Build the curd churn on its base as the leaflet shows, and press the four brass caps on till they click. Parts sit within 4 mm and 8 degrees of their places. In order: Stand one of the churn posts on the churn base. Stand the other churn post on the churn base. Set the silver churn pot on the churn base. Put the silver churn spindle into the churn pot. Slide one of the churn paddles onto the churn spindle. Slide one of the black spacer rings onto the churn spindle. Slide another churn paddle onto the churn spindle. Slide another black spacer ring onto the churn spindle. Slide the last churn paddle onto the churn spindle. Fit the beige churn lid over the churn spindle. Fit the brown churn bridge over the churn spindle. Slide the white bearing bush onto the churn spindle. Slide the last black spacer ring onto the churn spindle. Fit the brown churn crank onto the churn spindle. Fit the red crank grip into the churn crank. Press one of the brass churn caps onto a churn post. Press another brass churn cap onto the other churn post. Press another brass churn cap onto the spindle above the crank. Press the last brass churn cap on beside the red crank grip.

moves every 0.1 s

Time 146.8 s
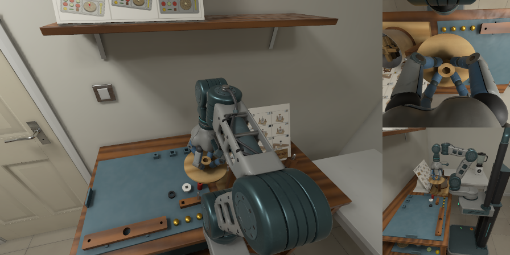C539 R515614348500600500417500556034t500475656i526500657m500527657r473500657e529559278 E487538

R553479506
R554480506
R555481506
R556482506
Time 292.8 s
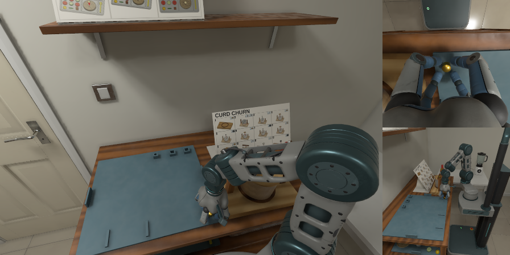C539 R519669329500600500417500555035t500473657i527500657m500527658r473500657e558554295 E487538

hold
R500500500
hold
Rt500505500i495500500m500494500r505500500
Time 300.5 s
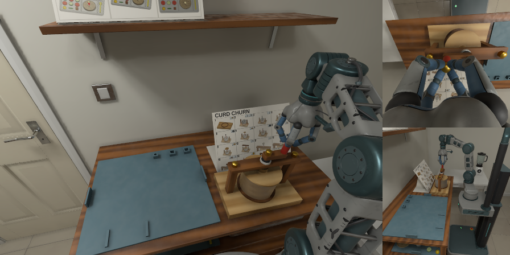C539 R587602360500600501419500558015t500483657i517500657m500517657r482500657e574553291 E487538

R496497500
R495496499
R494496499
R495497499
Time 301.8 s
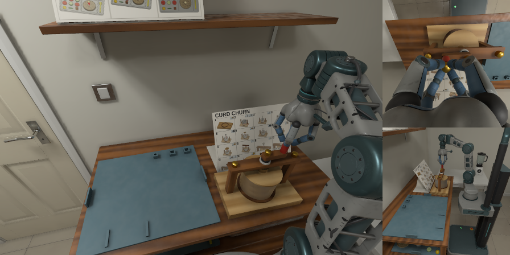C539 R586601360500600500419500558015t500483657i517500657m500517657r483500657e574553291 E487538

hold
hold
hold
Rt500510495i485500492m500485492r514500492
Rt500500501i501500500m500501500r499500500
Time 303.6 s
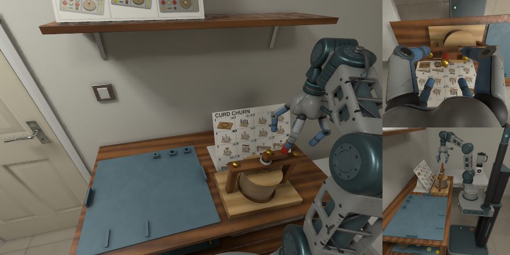C539 R586593358500600500419500558108t500436658i563500658m500563658r437500658e573553292 E487538

R505487479m500511499
R508487469
R509485463
R509484461
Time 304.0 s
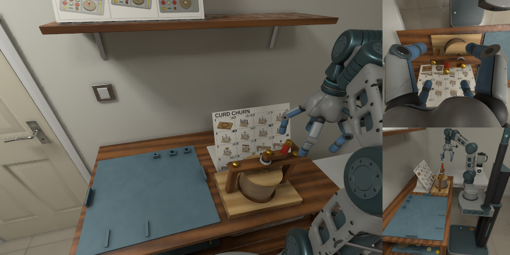C539 R590587345500600501419500558120t500431657i569500658m500569657r431500658e573552283 E487538

R509486463e502500473
R508488468
R507491474
R503494484
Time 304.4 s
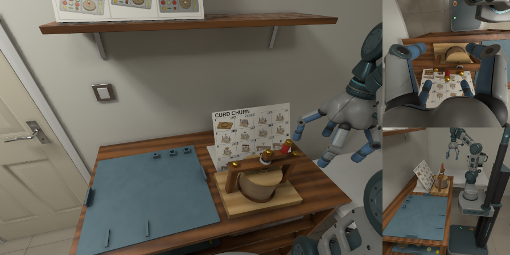C539 R593582333500600501419500558120t500431657i569500658m500569657r431500658e573552273 E487538

R502497492
R502498496
R501499497
R500499497
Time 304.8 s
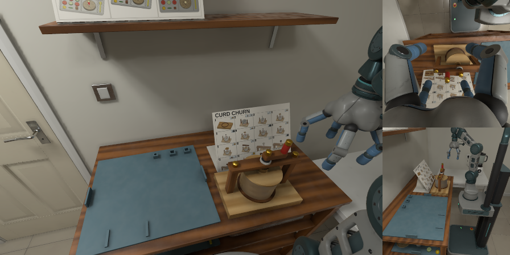C539 R593581330500600500419500558120t500431657i569500658m500569657r431500658e573552271 E487538

hold
R500500499
hold
hold
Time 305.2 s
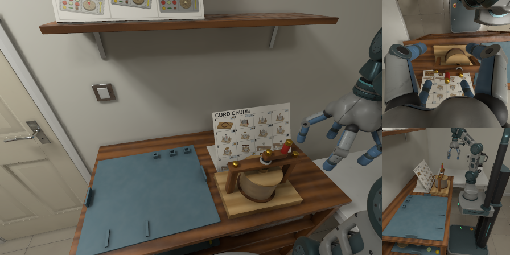C539 R593581330500600500419500558120t500431657i569500658m500569657r431500658e573552271 E487538

hold
hold
hold
hold
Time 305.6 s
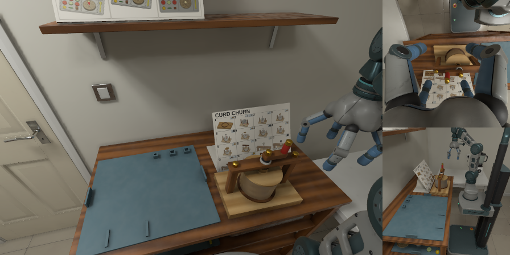C539 R593581330500600500419500558120t500431657i569500658m500569657r431500658e573552271 E487538

done
